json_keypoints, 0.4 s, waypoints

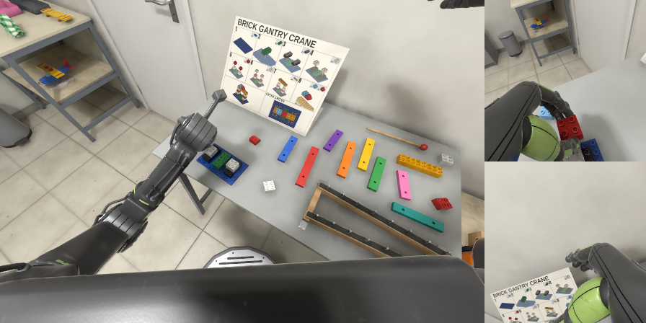R 436 -271 1277, 73 49 -49, 53 -85 -5, 96, tips 15 -12 123, 21 106 124, 4 106 125, -13 107 122, -28 104 102. L 500 104 887, 34 -24 -91, -60 -80 -1, 26, tips 15 -27 124, 24 -67 125, 6 -68 125, -10 -42 56, -22 -42 51. Base. Head -3 57. Camera 91 -5 1358, 54 -3 -84, -5 -100 0
{"right": {"points": [349.0, -329.2, 1335.9, 405.2, -221.9, 1280.2, 467.0, -320.0, 1274.5], "thumb": [14.9, -12.0, 123.1], "index": [21.1, 105.6, 124.2], "middle": [3.9, 106.3, 125.3], "ring": [-12.5, 106.7, 121.6], "little": [-28.2, 104.4, 102.2]}, "left": {"points": [459.8, 132.4, 996.5, 486.6, 85.4, 886.9, 513.8, 122.0, 887.4], "thumb": [15.1, -26.8, 124.3], "index": [23.5, -67.1, 125.4], "middle": [6.4, -67.8, 124.7], "ring": [-10.1, -42.3, 55.9], "little": [-21.9, -41.8, 50.8]}, "base": [0.0, 0.0, 0.000], "head": [-0.051, 0.999]}

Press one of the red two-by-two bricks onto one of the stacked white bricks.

{"right": {"points": [349.1, -328.8, 1336.1, 405.4, -221.7, 1280.3, 467.1, -319.7, 1274.8]}, "left": {"points": [434.0, 115.4, 983.0, 464.1, 73.7, 873.5, 483.0, 97.9, 873.8], "thumb": [17.2, -49.9, 116.2], "index": [22.5, -54.2, 121.4], "middle": [5.4, -57.8, 120.7], "ring": [-10.0, -43.4, 55.9], "little": [-21.5, -41.8, 50.7]}, "base": [0.1, 0.0, 0.000], "head": [-0.049, 0.999]}
